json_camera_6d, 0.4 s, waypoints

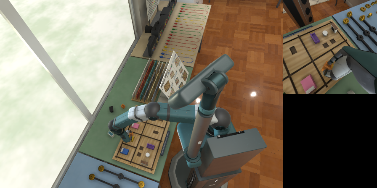R -79 306 1420, 33 -5 94, 17 99 0, 8, tips 15 30 124, 16 62 125, 7 45 63. Base. Camera 2203, -12 -56 -82
{"arm": {"position": [-0.079, 0.306, 1.420], "rotation": [0.929, -0.158, -0.335, 0.166, 0.986, -0.005], "gripper": 0.008, "thumb": [0.015, 0.030, 0.124], "index": [0.016, 0.062, 0.125], "middle": [0.007, 0.045, 0.063]}, "base": [0.000, 0.000, 0.000]}

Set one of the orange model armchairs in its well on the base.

{"arm": {"position": [-0.049, 0.341, 1.409], "rotation": [0.778, -0.606, -0.167, 0.585, 0.795, -0.157], "gripper": 0.000, "thumb": [0.017, 0.046, 0.119], "index": [0.018, 0.045, 0.119], "middle": [0.007, 0.045, 0.063]}, "base": [0.000, 0.000, 0.000]}
